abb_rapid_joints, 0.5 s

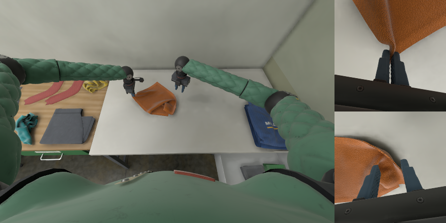R joints 52 32 -71 96 58 -90 89, 752 -84 960, 0 0 -100, -50 -87 0, 37. L joints 75 41 -111 89 77 -59 -36, 774 257 874, 0 0 -100, -100 0 0, 5. Torso joints 930. Base. Head 0 58. Camera 136 2 1674, 52 0 -85, 0 -100 0
T_ROB_R: MoveAbsJ [52.0,31.5,-71.2,95.8,57.9,-90.0,88.8], vmax, fine, tool0;
T_ROB_R: g_MoveTo 37.3;
T_ROB_L: MoveAbsJ [74.5,41.4,-110.8,88.9,76.6,-58.9,-36.3], vmax, fine, tool0;
T_ROB_L: g_MoveTo 5.0;
Set_torso [930.2];
Set_base [0.0,0.0,0.0];
Set_head [0.0,58.0];

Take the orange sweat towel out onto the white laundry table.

T_ROB_R: MoveAbsJ [53.0,24.0,-70.9,85.1,56.3,-88.9,90.0], vmax, fine, tool0;
T_ROB_L: MoveAbsJ [74.5,41.4,-110.8,88.8,76.6,-58.9,-36.4], vmax, fine, tool0;
T_ROB_L: g_MoveTo 6.1;
Set_head [0.1,58.0];
